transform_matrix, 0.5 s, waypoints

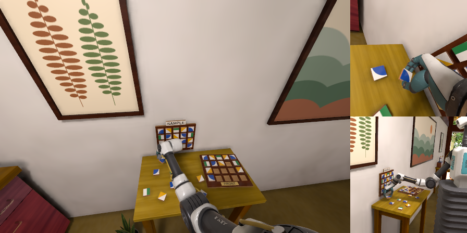R 605 -195 52, 0 0 -100, 93 36 1, 33, tips 15 23 124, 24 71 125, 6 71 125, -10 42 56, -22 42 51. Base. Camera 74 -41 730, 77 -37 -52, -43 -90 0
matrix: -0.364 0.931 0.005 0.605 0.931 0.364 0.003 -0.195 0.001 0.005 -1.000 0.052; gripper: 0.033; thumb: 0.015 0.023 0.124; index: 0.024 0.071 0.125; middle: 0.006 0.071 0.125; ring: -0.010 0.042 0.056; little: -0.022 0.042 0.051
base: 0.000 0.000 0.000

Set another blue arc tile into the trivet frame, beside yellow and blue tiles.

matrix: -0.111 0.994 0.008 0.534 0.994 0.111 0.004 -0.298 0.003 0.008 -1.000 0.065; gripper: 0.019; thumb: 0.017 0.036 0.121; index: 0.023 0.065 0.124; middle: 0.006 0.065 0.124; ring: -0.010 0.042 0.057; little: -0.021 0.042 0.051
